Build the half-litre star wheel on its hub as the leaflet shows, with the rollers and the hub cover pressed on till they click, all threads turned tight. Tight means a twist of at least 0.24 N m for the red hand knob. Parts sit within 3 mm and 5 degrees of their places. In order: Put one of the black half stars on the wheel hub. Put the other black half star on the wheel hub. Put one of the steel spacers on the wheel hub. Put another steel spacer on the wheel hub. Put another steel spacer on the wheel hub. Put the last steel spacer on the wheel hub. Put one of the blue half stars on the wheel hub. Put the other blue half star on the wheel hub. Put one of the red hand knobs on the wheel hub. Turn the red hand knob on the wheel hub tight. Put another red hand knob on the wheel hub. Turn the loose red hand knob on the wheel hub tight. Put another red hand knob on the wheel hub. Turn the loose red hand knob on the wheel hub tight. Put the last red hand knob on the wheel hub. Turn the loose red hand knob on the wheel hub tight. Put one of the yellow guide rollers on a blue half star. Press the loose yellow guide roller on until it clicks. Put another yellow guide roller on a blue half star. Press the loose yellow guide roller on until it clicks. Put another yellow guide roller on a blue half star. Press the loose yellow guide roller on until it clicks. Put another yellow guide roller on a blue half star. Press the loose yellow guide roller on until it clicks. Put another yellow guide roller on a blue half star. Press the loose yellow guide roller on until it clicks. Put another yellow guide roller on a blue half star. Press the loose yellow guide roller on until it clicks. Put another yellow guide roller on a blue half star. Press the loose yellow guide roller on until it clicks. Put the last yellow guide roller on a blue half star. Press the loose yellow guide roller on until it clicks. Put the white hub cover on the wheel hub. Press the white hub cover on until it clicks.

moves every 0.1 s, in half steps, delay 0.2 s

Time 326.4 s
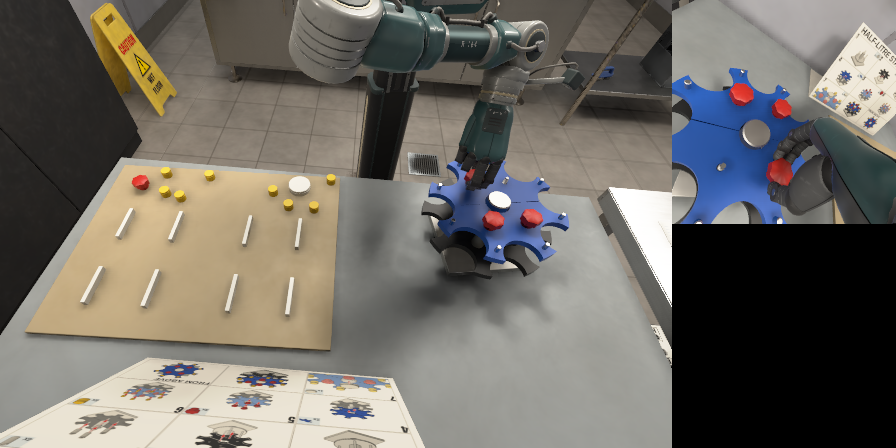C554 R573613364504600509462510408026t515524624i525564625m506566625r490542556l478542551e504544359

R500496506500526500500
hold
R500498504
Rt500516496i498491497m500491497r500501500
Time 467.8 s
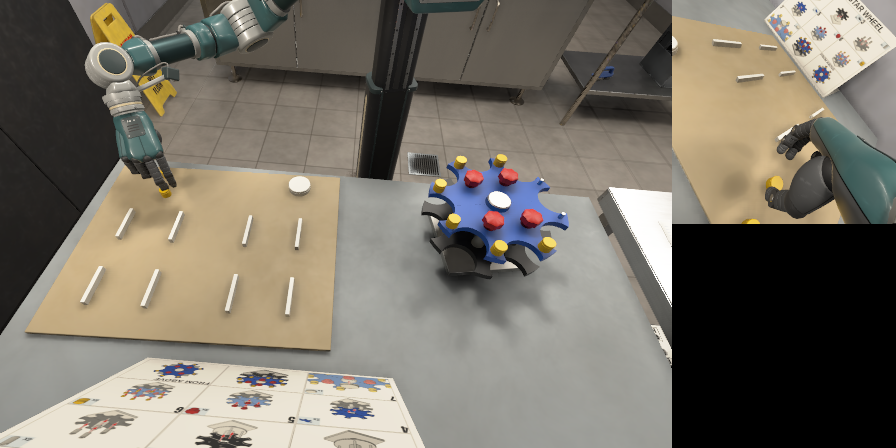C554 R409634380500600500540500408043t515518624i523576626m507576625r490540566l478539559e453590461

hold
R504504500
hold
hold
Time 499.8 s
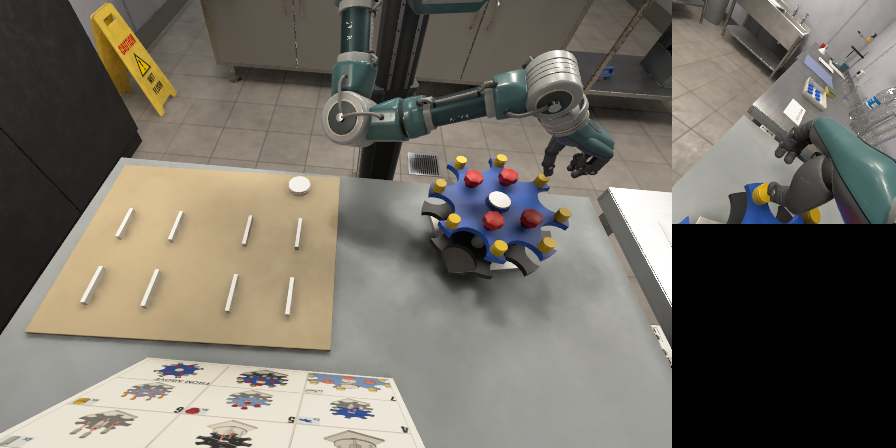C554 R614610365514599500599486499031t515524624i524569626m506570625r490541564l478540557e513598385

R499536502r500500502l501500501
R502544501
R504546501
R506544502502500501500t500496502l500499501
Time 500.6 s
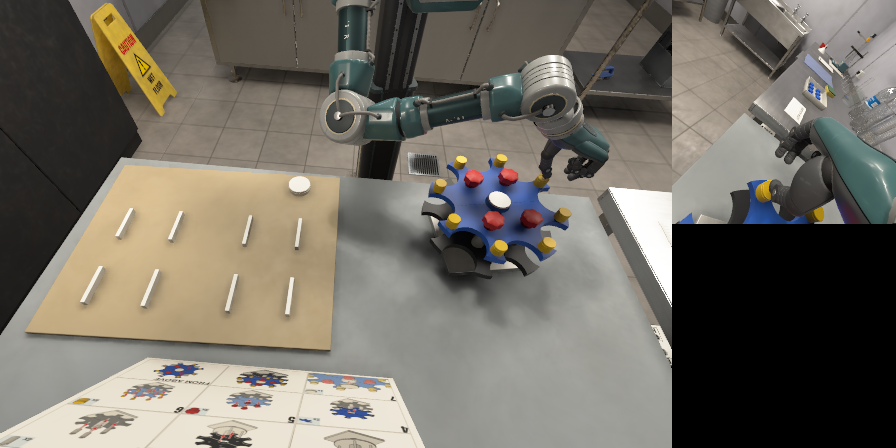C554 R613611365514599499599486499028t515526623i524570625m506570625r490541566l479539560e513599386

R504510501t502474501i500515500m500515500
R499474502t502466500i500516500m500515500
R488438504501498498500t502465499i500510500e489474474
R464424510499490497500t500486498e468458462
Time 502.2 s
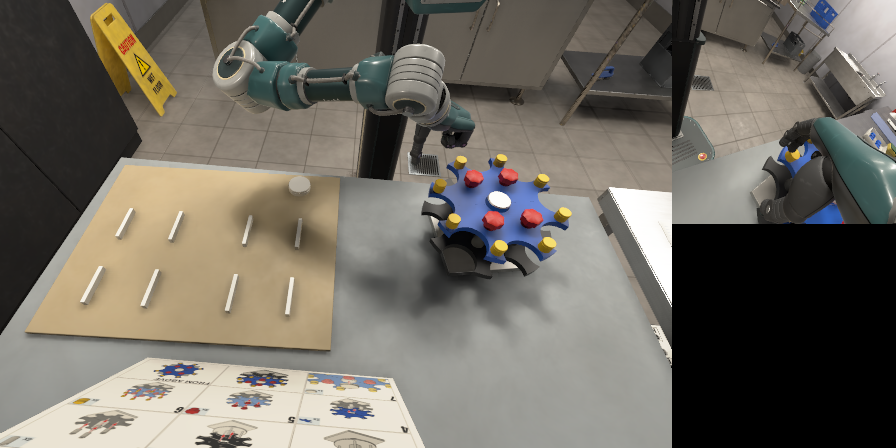C554 R548609377506600504580493560071t515504624i524589625m506590625r490541566l478539560e464584395

R364544525496460505500
R364546525496460505500
R364546525497460503500
R366550526497460503500
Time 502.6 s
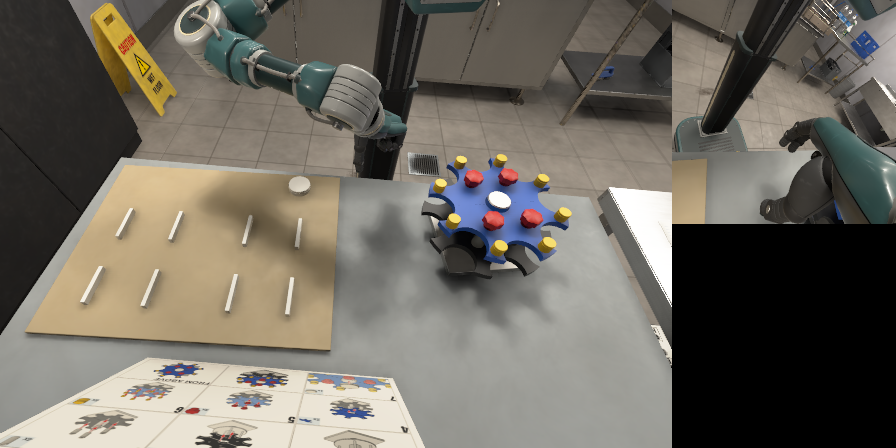C554 R516619382503600502557497582071t515504624i524589625m506590625r490541566l478539560e445570411

R373556524497462503500
R393562521497468503500
R418564518497476503500
R453554510499486504500
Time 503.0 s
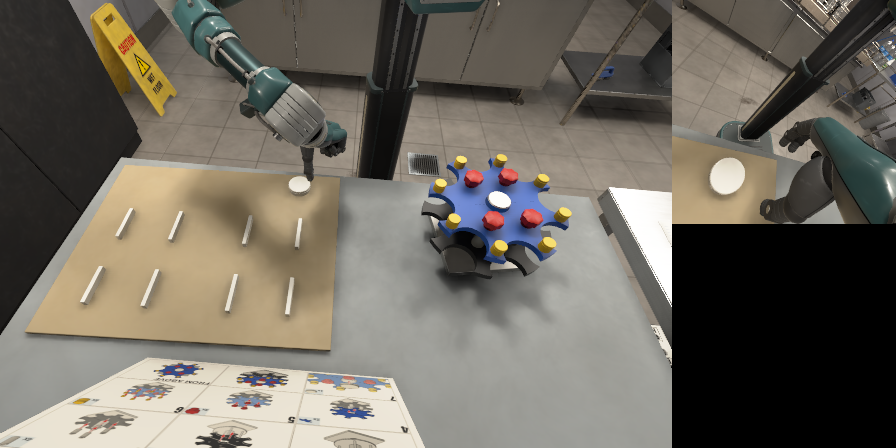C554 R492628386501600501536499593071t515504624i524589625m506590625r490541566l478539560e438560418

R483542504499494502500
R499524502
hold
hold
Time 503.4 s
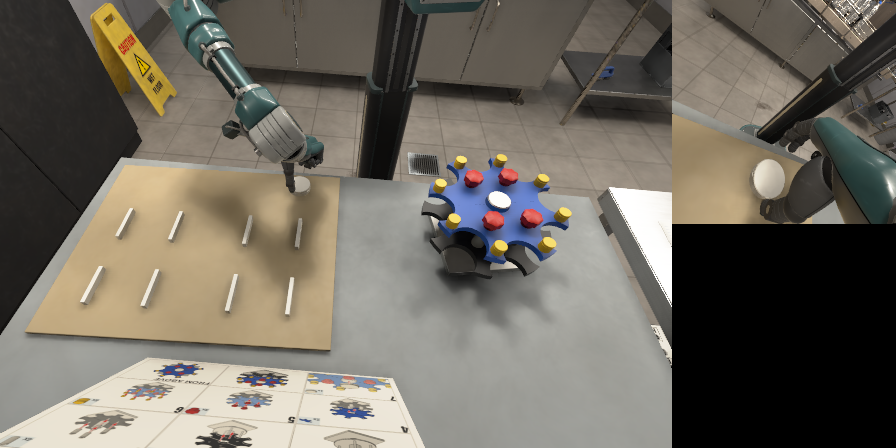C554 R484639388500600500528500596071t515504624i524589625m506590625r490541566l478539560e437558421

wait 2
R503512499t500503500i500497500m500497500
R501524496t500505500i500495500m500495500
R501530498t500505500i500495500m500495500
R500524500t500505500i500495500m500495500
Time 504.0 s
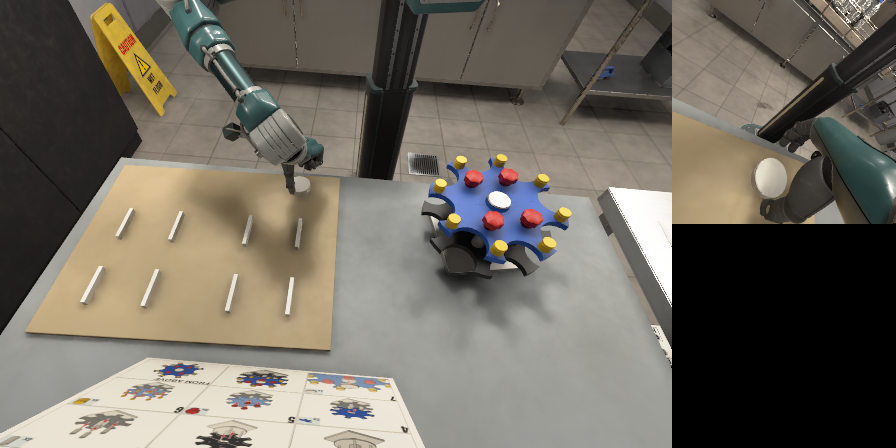C554 R484640387500600500528500596070t515504624i524589625m506589626r490541566l478539560e437560421

R503514503t500505500i500495500m500495500
Rt500505500i500495500m500495500
Rt500504500i500495500m500495500
Rt499504500i500495500m500495500
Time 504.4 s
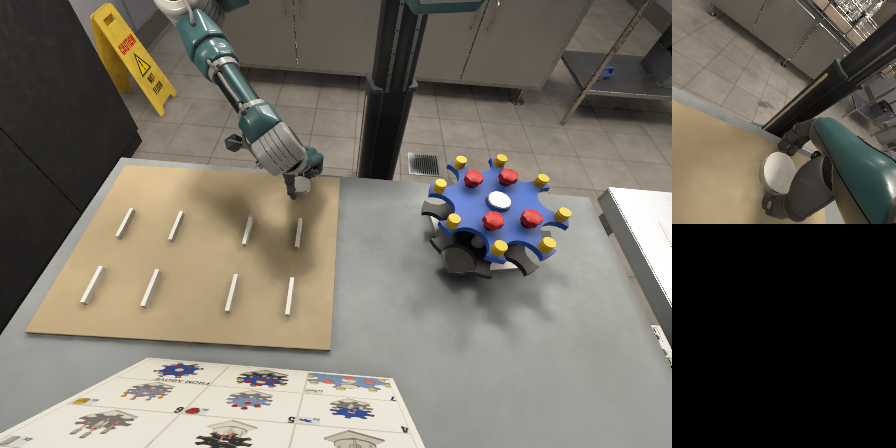C554 R483645387500600500528500596057t515511624i524582625m506582626r490541566l478539560e438563420

Rt499504500i500495500m500495500
Rt500499500i500498500m500494500
Rt501504500m500498499r500500499
R502496501t501511499i499497500m500497499r500500497l501501498
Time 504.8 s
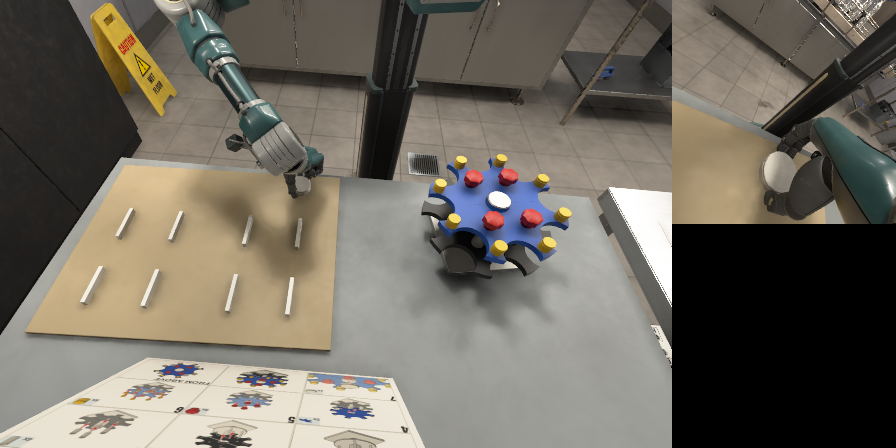C554 R484645387500600500528500596048t515514624i524577625m506577626r490541566l478539560e438563420

R502484501t501518498i499493499m500495498
R504466500m500493498r500500497l501500497
R521444495500506500500t501517497i499490498m500491497r500500497l500500497
R543428489500514500500r500500497
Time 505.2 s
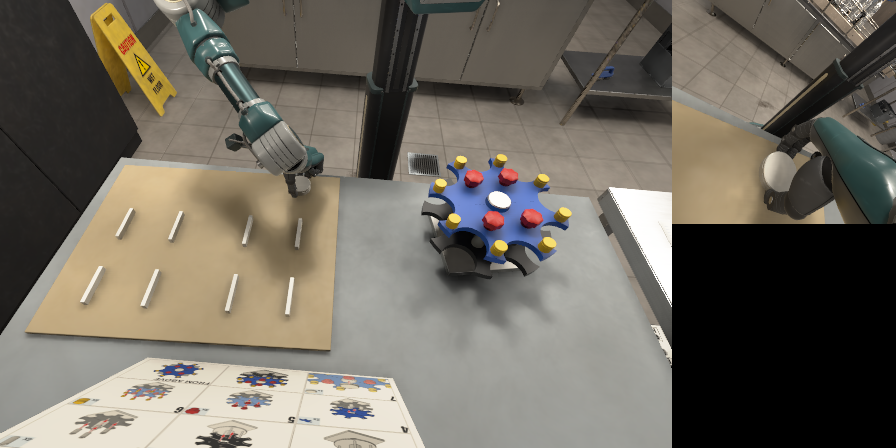C554 R484644387500600500528500596046t515515624i524576626m506577625r490541564l479540558e438563420

R578424476500524500500m500491498r500500497l500500498
R605426467502534501500r500500497l501501498
R622432461502538501500
R625438458500540500500r500501497l500501498
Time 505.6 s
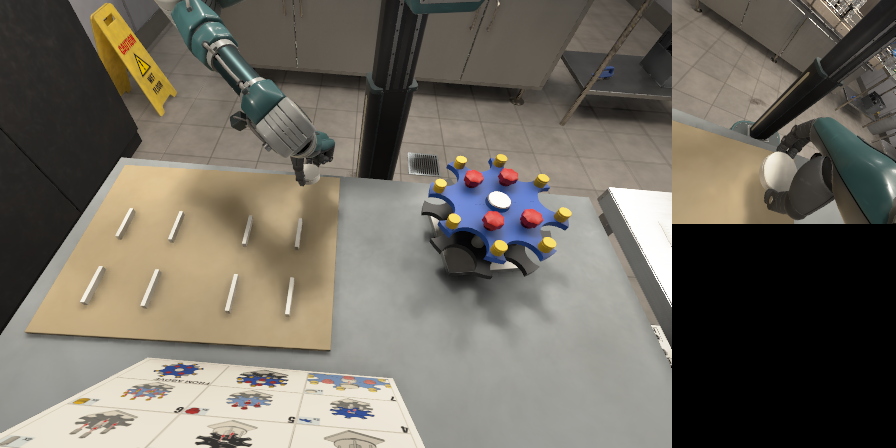C554 R492631384500600500537500593045t515515624i524575625m506576625r490541561l479540555e438561418

R628442457500542500500
R629442460500542500500
R629444460500542500500r499501499l500501498
R629446460500542500500
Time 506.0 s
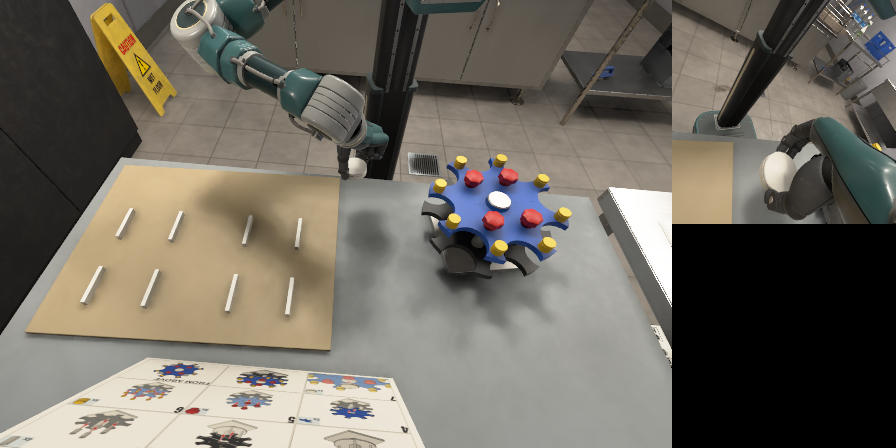C554 R517618375500600500561500579045t515515624i524575625m506576625r490541557l479541553e448574407

R629450460500544500500
R632452458498544499500
R634456459498544499500
R632462458498544499500
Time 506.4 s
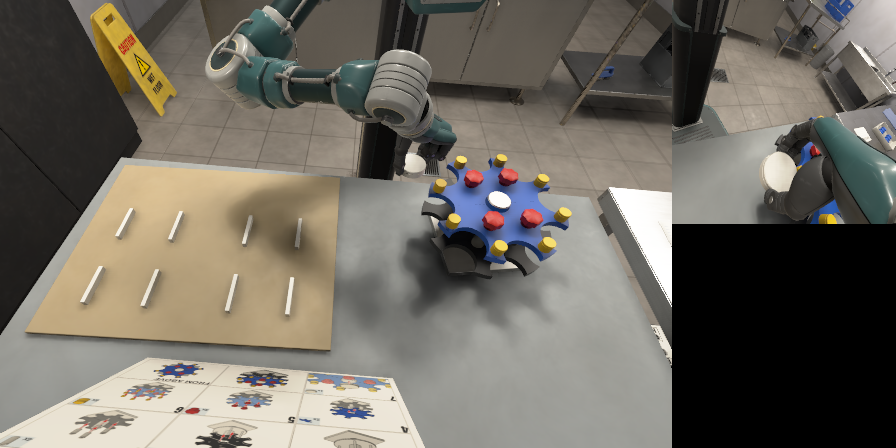C554 R544607366499600501582500557045t515515624i524575625m506576625r490542557l478542551e465582393

R625474460500542500500
R610492465501536498500
R580522475498526499500
R549548484498518499500
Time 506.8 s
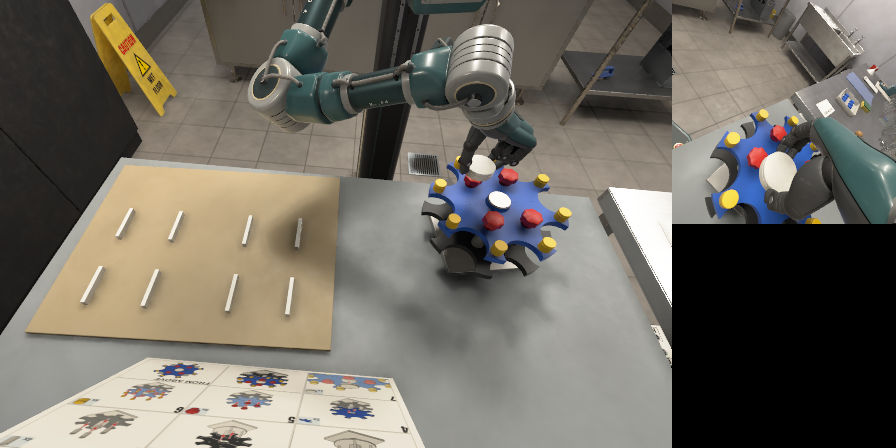C554 R571599357499600501595501530045t515515624i524575625m506576625r490542557l478542551e485584380

R522556493
R506546500
R501526503
hold
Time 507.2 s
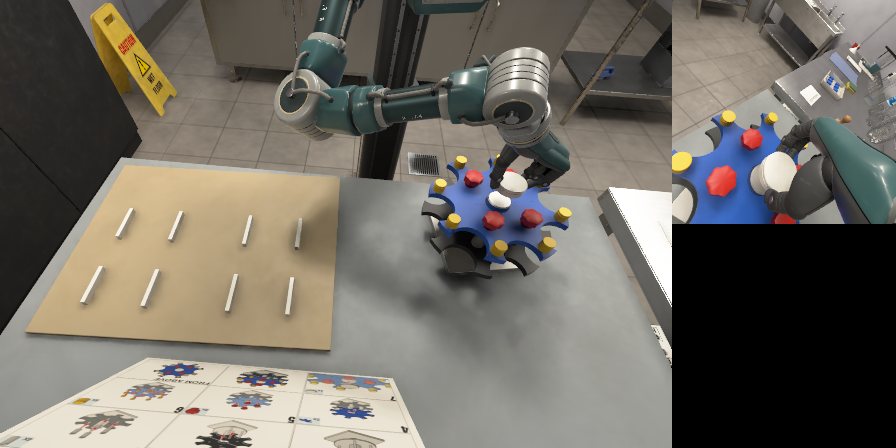C554 R583606352500600501599500516045t515515624i524575625m506576625r490542557l478542551e493587379

hold
hold
R499508502
R497514501
R499516502
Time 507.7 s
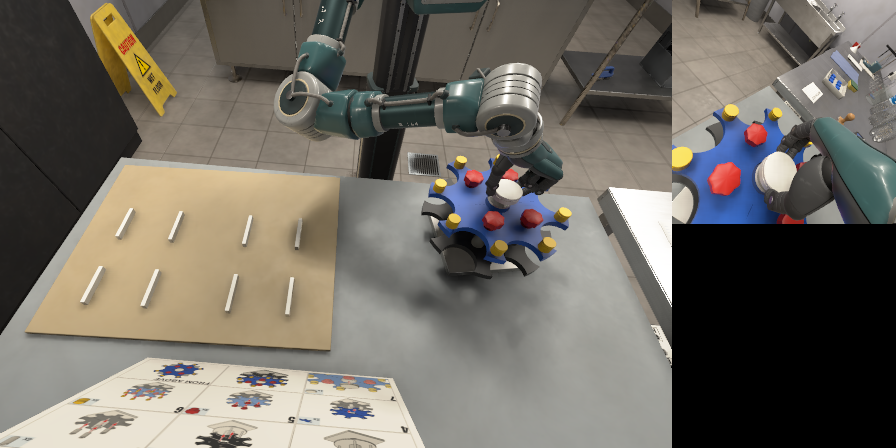C554 R583609352500600500599500516045t515515624i524575625m506576625r490542557l478542551e493588380

R501512503
R501510503
R501508503
R501510503
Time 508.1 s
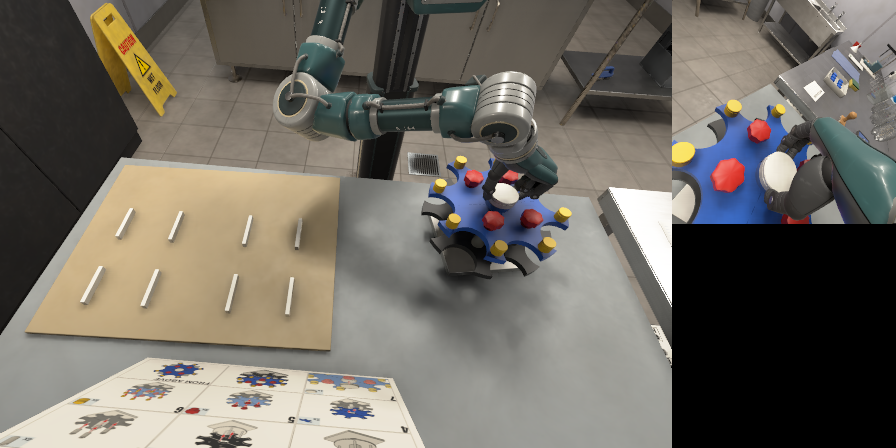C554 R582612352500600500599500516045t515515624i524575625m506576625r490542557l478542551e492589381

R503512503
R503510503
R501508503
hold
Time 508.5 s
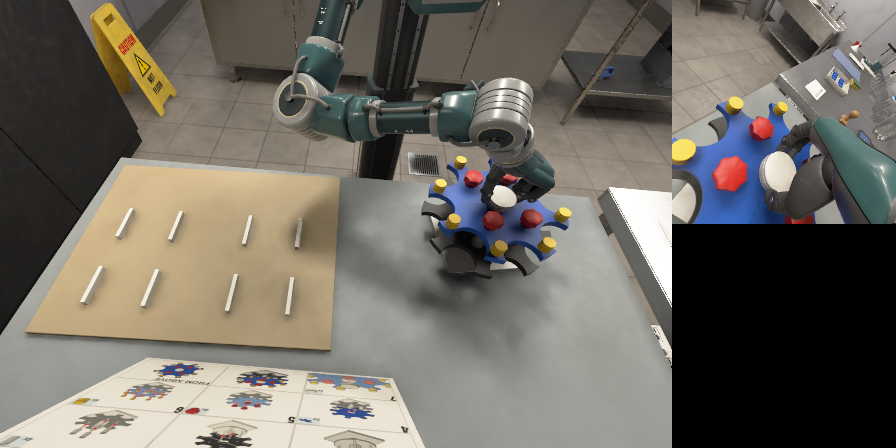C554 R582614352500600500599500516045t515515624i524575625m506576625r490542557l478542551e492590382

R502504501
Rt500517497i500492499r500501499
hold
Rt499513498i500494499m499494499
R501502503t500504500i499498500m500498500
R501500503t500499500i499500500m500501500r500499501
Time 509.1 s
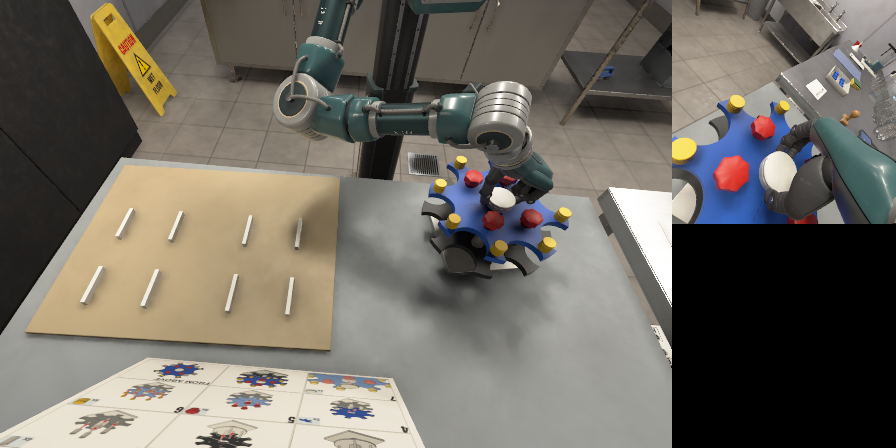C554 R582615353500600500599500516046t515514624i524576625m506576625r490543556l478542551e492590382

Rt500499500i499501500m500501500
R501498503t500498500i500502500m500502500
R501486503t500498500i500503500m500502500
R503474503t500495500i500507500m500506500r500500501l500499501
R513468505500500496500t500495500i500507500m500507500r500499504l500499503
R528470506502500490500t500497500m500506500r500499503l500499503
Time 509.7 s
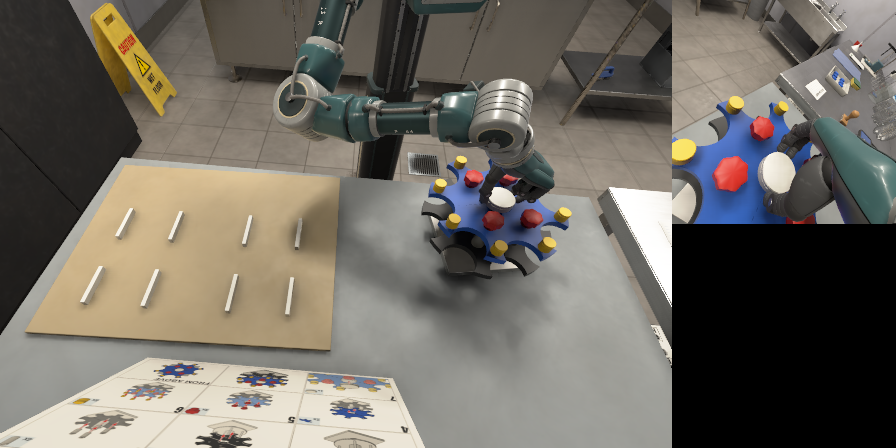C554 R582614352500600500599500516052t515512624i524579625m506579625r490542557l478542551e492590382

R542480508503502482500i500503500r500499507l501499506
R548492510504502478500l500499504
R533506508501500485500l500500503
R513514505r500500502l500500502
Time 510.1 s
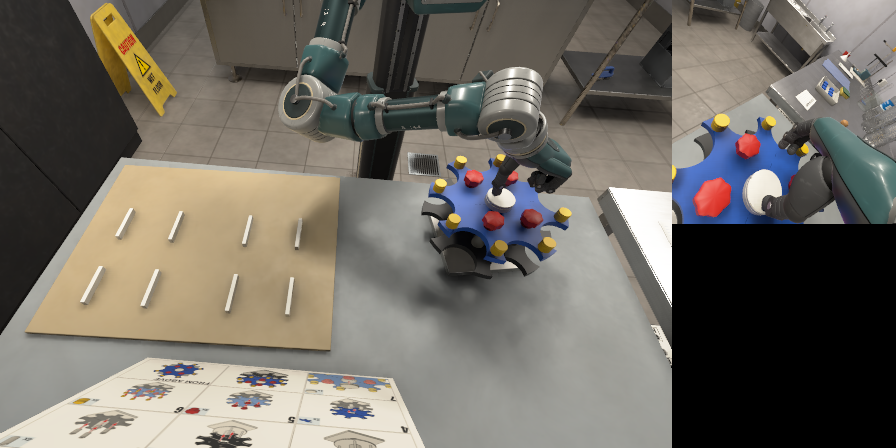C554 R589609353509600502598491516062t515508624i524585625m506585625r490540563l478540556e494590381

R503522503
R501528503
R501536503t499500500l501500501
R501544503
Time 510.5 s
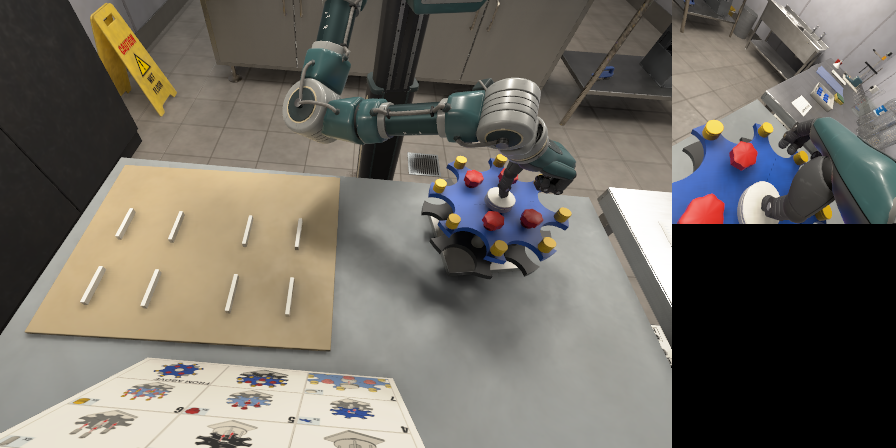C554 R592611354514599502598486516063t516508624i524586625m506585625r490540566l478540559e496593383

R501546503503500499500
Rt499500501l500499500
R500544500
Rt500500502
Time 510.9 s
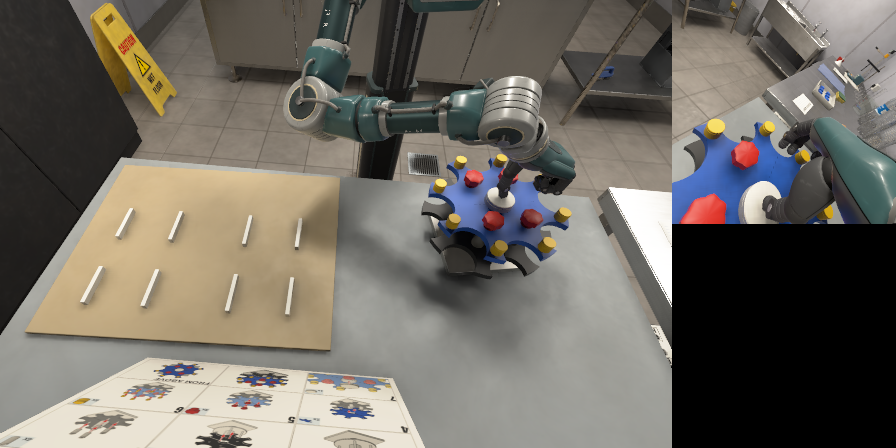C554 R592611354512599500598488515063t515508623i524586625m506585625r490540566l479540559e497592382

R500540500t500498502i500502500m500502500
R500526500t500491502i500508500m500508500
R499508502t500483500i500513500m500513500
R492476510t500475496i500515500m500516500
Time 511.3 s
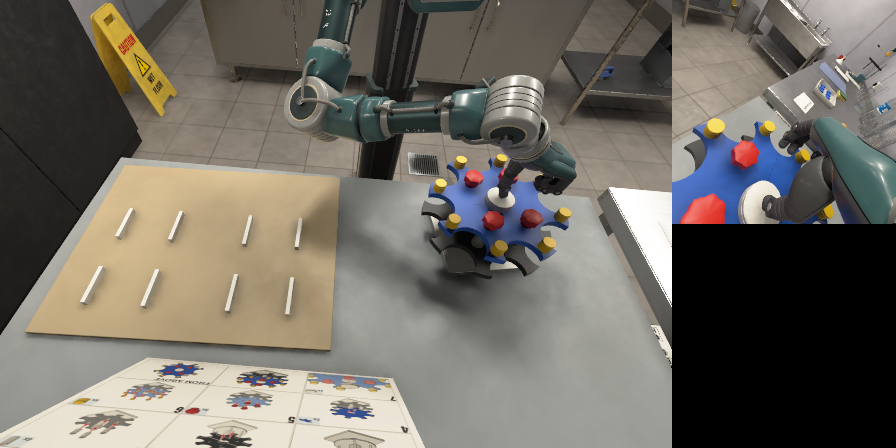C554 R592611354511599500598489515063t515508624i524587625m507587625r490540566l479539559e497592382

R479440522501500496500t500473493i500512499m500513500
R462408550499500502500t500489497
R445400575499500508500t500500501
R435402586498500510500t500505503
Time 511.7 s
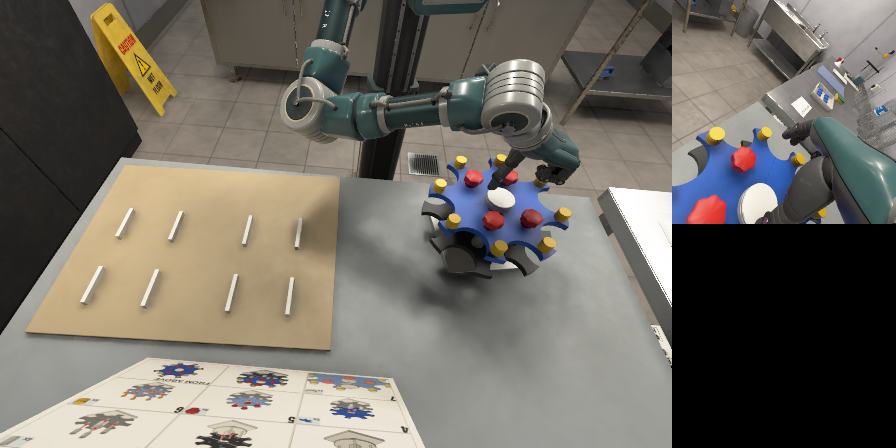C554 R589603356512599502598488515096t515484621i524605625m507604626r490540566l479539559e495591381

R435408586498500512500
R441422576499498513500
R452442563500500511500
R468476544501500509500
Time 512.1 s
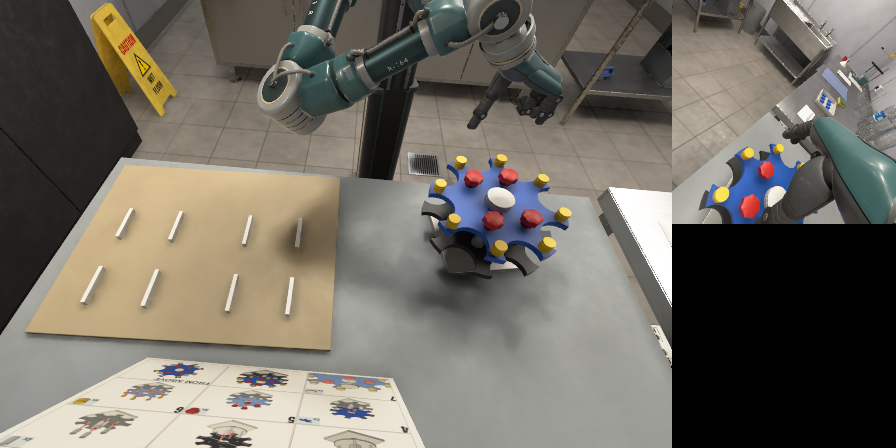C554 R576584373505600500599495516096t515487623i524605625m507606626r490540566l479539559e486583379

R483500528
R495508513
hold
hold
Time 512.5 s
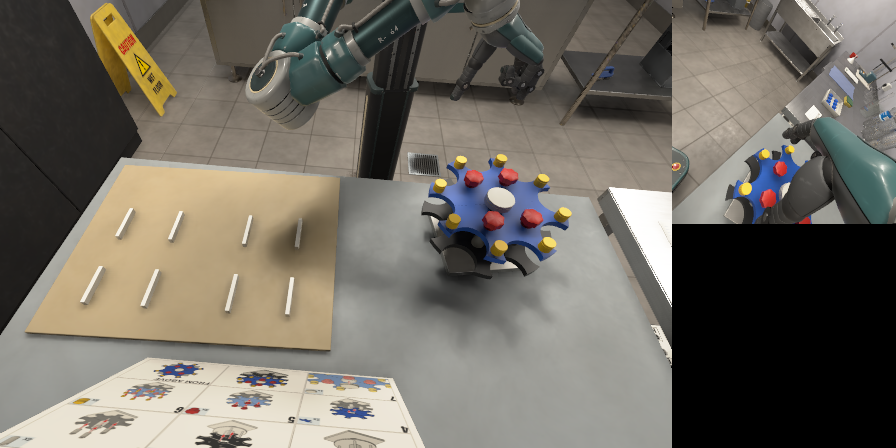C554 R569579381500600500599500516096t515488623i524605625m507606626r490540566l479539559e482579378

R501500503
hold
hold
hold
hold
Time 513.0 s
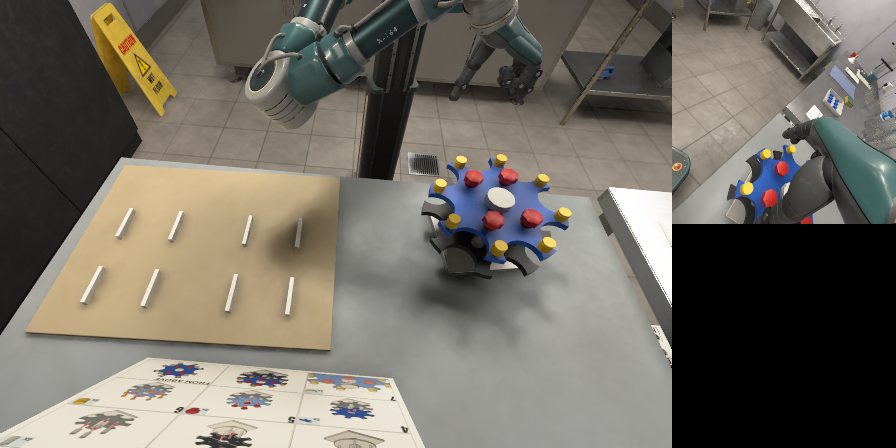C554 R569579381500600500599500516096t515488623i524605625m507606626r490540566l479539559e482579378

hold
hold
hold
hold
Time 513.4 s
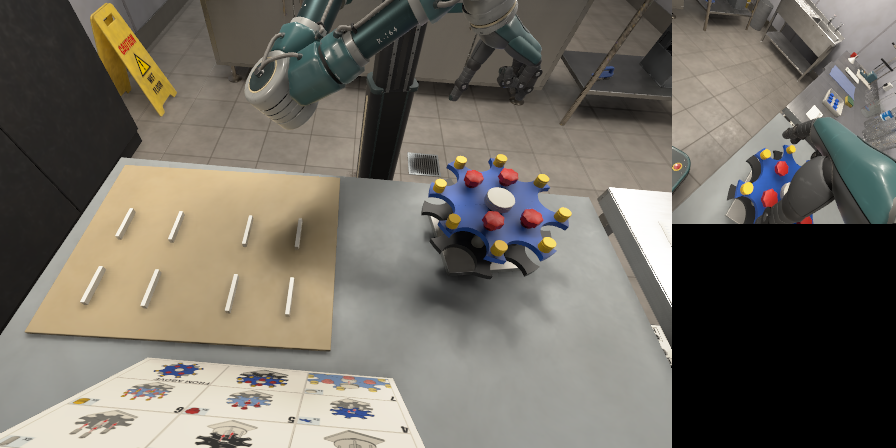C554 R569579381500600500599500516096t515488623i524605625m507606626r490540566l479539559e482579378

hold
hold
hold
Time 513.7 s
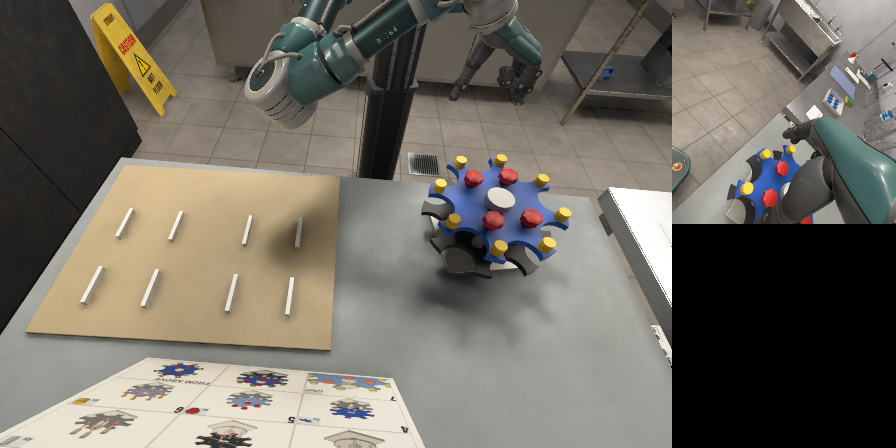C554 R569579381500600500599500516096t515488623i524605625m507606626r490540566l479539559e482579378

hold
hold
hold
hold
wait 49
done
